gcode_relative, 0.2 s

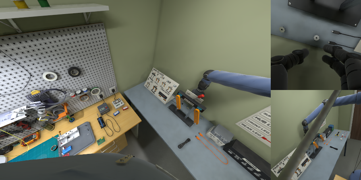R 898 -386 152, 6 -8 -100, 40 92 -5, 34, tips 0 -29 176, 15 28 178, -15 28 178. Base. Camera 135 18 959, 65 22 -73, 32 -95 -1

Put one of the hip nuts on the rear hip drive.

G91 G1 X1.0 Y-1.0 Z-39.4 A2.1 B0.8 C-5.2 S34.4
